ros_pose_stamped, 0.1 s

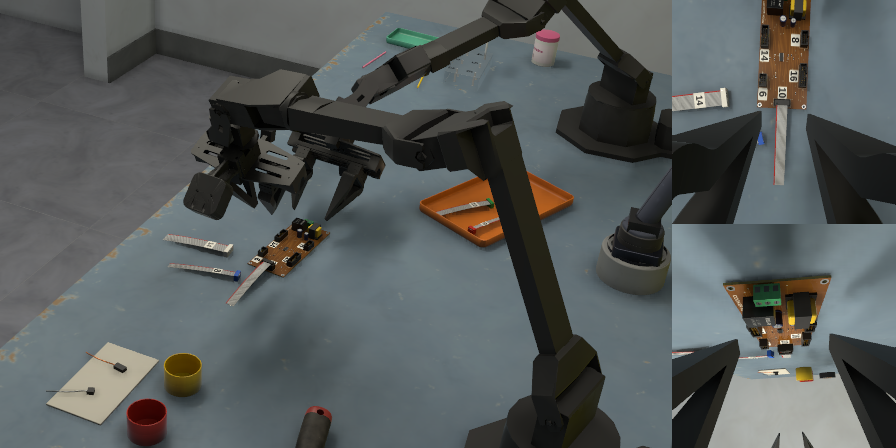R 473 79 45, 14 75 -65, -98 19 1, 54. L 502 224 120, -8 -38 -92, -98 20 1, 27. Camera 107 1370 857, 21 -82 -53, -95 -29 8
right_pose: {position: {x: 0.4732, y: 0.0790, z: 0.0449}, orientation: {x: -0.575, y: 0.702, z: 0.271, w: 0.321}}
right_gripper: {position: 0.0536}
left_pose: {position: {x: 0.5022, y: 0.2238, z: 0.1198}, orientation: {x: 0.620, y: -0.759, z: 0.123, w: 0.156}}
left_gripper: {position: 0.0269}

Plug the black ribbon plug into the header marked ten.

right_pose: {position: {x: 0.4696, y: 0.0647, z: 0.0822}, orientation: {x: -0.577, y: 0.700, z: 0.272, w: 0.322}}
left_pose: {position: {x: 0.5023, y: 0.2266, z: 0.1320}, orientation: {x: 0.621, y: -0.759, z: 0.123, w: 0.157}}
